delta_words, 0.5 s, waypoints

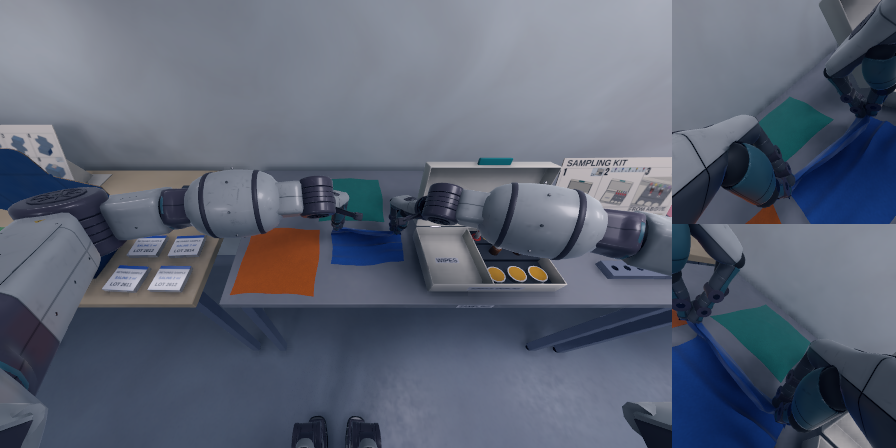R 206 598 486, -1 100 1, -22 -1 97, 0, tips 20 48 154, 32 61 155, 6 60 154. L 6 569 476, 0 100 0, -25 1 -97, 0, tips 19 -51 153, 30 -59 154, 7 -62 155. Base. Head 0 50. Camera 673, 0 77 64, 100 0 0

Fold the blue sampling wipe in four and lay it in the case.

R right 1 down 11 near 28 tipaway 0t504533486i497480491m501491495 L down 21 near 33 tipaway 0t506470487i498517491m500511494 B500500500 E500500
